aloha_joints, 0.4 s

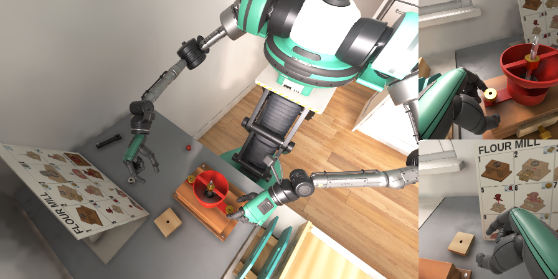R joints 29 41 -27 80 74 -41 26, 600 -221 142, 12 70 -70, 99 -17 -1, 23, tips 15 20 124, 15 73 125, 6 43 74, -10 40 66, -21 39 60. L joints 55 50 -82 104 30 -33 83, 504 63 110, 5 -50 -86, -100 4 -9, 28, tips 15 -20 124, 13 -82 125, 7 -44 74, -10 -40 66, -21 -39 60. Torso joints 368. Base. Camera 733 86 775, -48 -30 -82, -59 81 5
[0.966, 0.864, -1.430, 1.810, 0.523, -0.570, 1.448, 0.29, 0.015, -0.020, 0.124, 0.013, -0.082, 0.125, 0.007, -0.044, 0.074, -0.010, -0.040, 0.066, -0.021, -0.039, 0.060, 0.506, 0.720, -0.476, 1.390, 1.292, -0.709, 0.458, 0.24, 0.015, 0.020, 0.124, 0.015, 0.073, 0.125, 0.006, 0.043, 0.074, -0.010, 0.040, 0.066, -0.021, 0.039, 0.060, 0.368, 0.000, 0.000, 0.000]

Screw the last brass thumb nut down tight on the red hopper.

[0.919, 0.830, -1.407, 1.864, 0.438, -0.635, 1.505, 0.21, 0.015, -0.020, 0.124, 0.016, -0.066, 0.124, 0.007, -0.044, 0.074, -0.010, -0.041, 0.066, -0.021, -0.039, 0.060, 0.506, 0.720, -0.477, 1.394, 1.287, -0.709, 0.463, 0.24, 0.015, 0.019, 0.124, 0.015, 0.074, 0.125, 0.006, 0.043, 0.074, -0.010, 0.040, 0.066, -0.021, 0.039, 0.060, 0.368, 0.000, 0.000, -0.001]
